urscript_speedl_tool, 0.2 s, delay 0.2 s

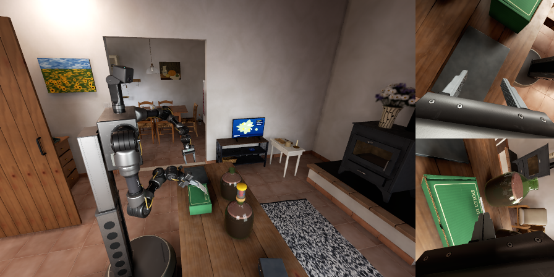R -85 757 1036, 71 63 32, 63 -77 11, 0. L -156 778 1389, 19 92 -35, -88 0 -47, 75. Base. Camera 930, 0 37 93, 100 0 0

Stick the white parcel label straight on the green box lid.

speedl(in_tool([0.000, -0.066, 0.007, 0.00, 0.00, 0.00]), a=5) # right
rq_move(254) # right
speedl(in_tool([0.000, 0.000, 0.000, 0.00, 0.00, 0.00]), a=5) # left
rq_move(81) # left
set_base([0.000, 0.000, 0.00])
